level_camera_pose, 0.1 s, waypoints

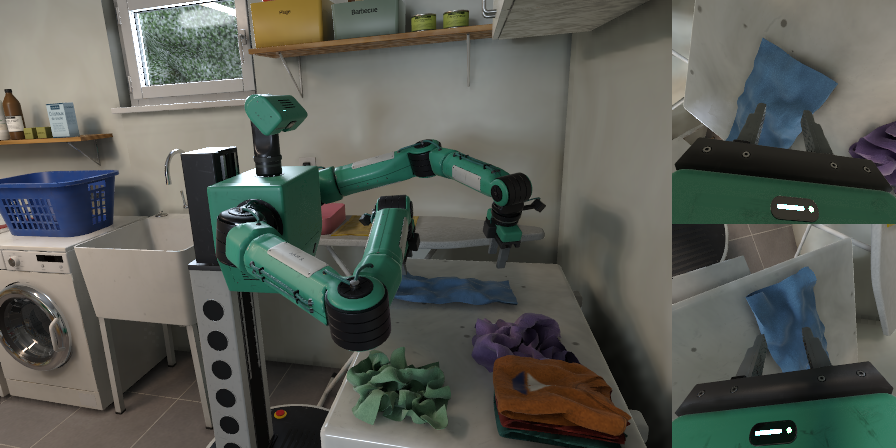R 158 426 1147, 19 81 55, 37 -58 73, 47. L 397 425 1142, -1 93 37, 7 37 -93, 47. Base. Camera 551, -2 26 97, 100 6 0
R539607537519581555537442573047 L599606535499593537507537407047 B500500500

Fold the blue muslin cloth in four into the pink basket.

R543604537519585550544447573047 L597603541494597525518526405047
